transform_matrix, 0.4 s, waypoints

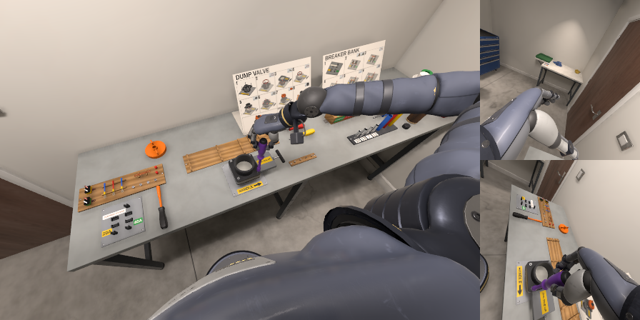R 431 -238 1121, 0 -2 -100, 63 78 -2, 20, tips 15 28 124, 24 60 125, 5 65 124, -11 43 56, -22 42 51. L 399 404 1463, 74 40 -54, 48 -88 0, 96, tips 15 12 123, 21 -106 124, 4 -106 125, -13 -107 122, -28 -104 102. Base. Head -22 57. Camera 115 -26 1613, 50 -21 -84, -38 -92 0
right matrix: -0.778 0.629 -0.004 0.431 0.628 0.778 -0.019 -0.238 -0.009 -0.017 -1.000 1.121; gripper: 0.020; thumb: 0.015 0.028 0.124; index: 0.024 0.060 0.125; middle: 0.005 0.065 0.124; ring: -0.011 0.043 0.056; little: -0.022 0.042 0.051
left matrix: 0.475 0.479 0.738 0.399 0.258 -0.878 0.403 0.404 0.841 -0.001 -0.540 1.463; gripper: 0.096; thumb: 0.015 0.012 0.123; index: 0.021 -0.106 0.124; middle: 0.004 -0.106 0.125; ring: -0.013 -0.107 0.122; little: -0.028 -0.104 0.102
base: 0.000 0.000 0.000
head: -0.390 1.000

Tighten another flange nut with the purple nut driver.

right matrix: -0.994 0.112 0.009 0.430 0.112 0.994 -0.010 -0.240 -0.010 -0.009 -1.000 1.122; gripper: 0.005; thumb: 0.017 0.052 0.116; index: 0.021 0.049 0.121; middle: 0.005 0.051 0.119; ring: -0.011 0.044 0.056; little: -0.021 0.041 0.052
left matrix: 0.474 0.479 0.739 0.398 0.258 -0.878 0.403 0.404 0.842 -0.001 -0.540 1.463
base: 0.000 0.000 -0.001
head: -0.388 0.998
